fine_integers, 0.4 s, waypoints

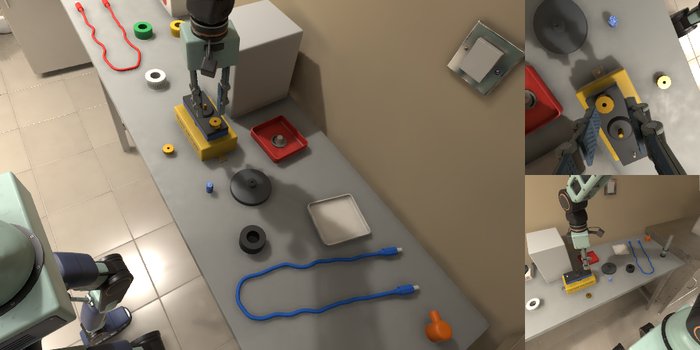R 481 148 151, 1 -1 -100, -97 25 -1, 36. Base. Camera 219 -313 675, 41 40 -82, 82 -56 14
48108,14756,15121,-19173,24875,-159,3552,0,0,0

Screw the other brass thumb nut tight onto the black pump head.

41778,17394,15535,-28299,13577,-101,4153,-1,-17,0
